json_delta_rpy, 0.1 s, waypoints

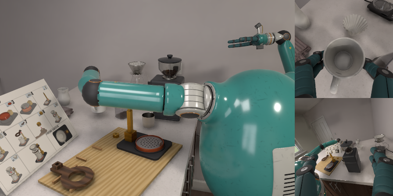R 400 -195 392, 26 96 -7, 92 -27 -30, 126, tips 0 -75 146, 12 74 147, -12 74 147. L 611 481 98, 62 -14 -77, -23 -97 -1, 70, tips 0 45 146, 12 -43 147, -12 -42 147. Base. Camera -678 617 579, 89 -29 -35, -31 -95 -1

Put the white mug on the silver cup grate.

{"right": {"position": {"x": -1.3, "y": -0.6, "z": 0.6}, "rotation": {"roll": -0.1, "pitch": 0.2, "yaw": -0.2}}, "left": {"position": {"x": -36.0, "y": -16.5, "z": 76.8}, "rotation": {"roll": 0.0, "pitch": 0.1, "yaw": 19.2}, "grip": 0.44, "thumb": {"thumb_x": 0.0, "thumb_y": -28.7, "thumb_z": -5.1}, "index": {"index_x": 0.0, "index_y": 22.3, "index_z": -3.1}, "middle": {"middle_x": 0.0, "middle_y": 23.4, "middle_z": -4.0}}, "base": {"forward": 0.1, "left": 0.2, "turn_left": 0.0}}
